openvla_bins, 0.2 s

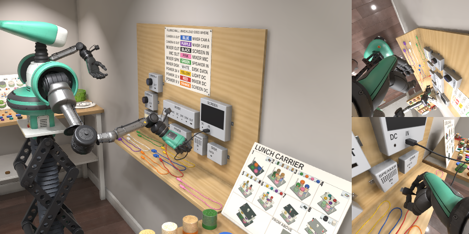R 42 163 1681, 35 72 60, 76 16 -63, 8, tips 19 31 107, 18 62 108, 7 45 62, -10 43 56, -22 42 51. L -424 -271 2129, 77 37 -52, 5 -85 -52, 20, tips 15 -29 124, 21 -64 125, 4 -65 125, -12 -65 122, -28 -67 109. Base. Camera 737, 1 -96 -28

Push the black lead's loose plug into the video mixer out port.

116 96 131 126 146 132 0 129 132 126 129 125 125 128 128 128 128 128 128 128 128 128 128 128 128 128 128 128 54 128 128 128 128 128 128 128 128 128 128 128 128 128 128 128 128 128 128
